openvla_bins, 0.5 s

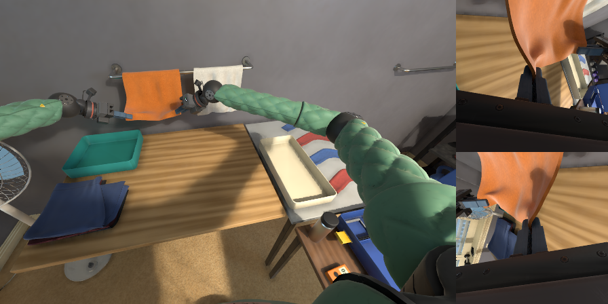R -228 -188 795, -82 26 51, 52 -6 85, 3. L -443 -157 764, 66 4 75, 75 -11 -66, 3. Base. Camera 1493, 0 -72 -69

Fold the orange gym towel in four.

136 109 64 63 137 118 8 135 110 64 62 138 118 8 128 128 128
